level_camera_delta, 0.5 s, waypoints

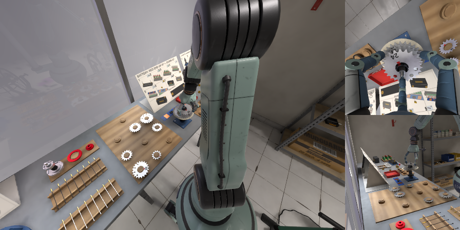R 79 528 525, -4 99 13, -98 -7 20, 86, tips 0 -51 147, 44 25 147, -44 26 147. Base. Camera 673, 0 74 67, 100 0 0

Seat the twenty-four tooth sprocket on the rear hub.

R500505500500500500501t500500500i500500500m500501500 B500500500
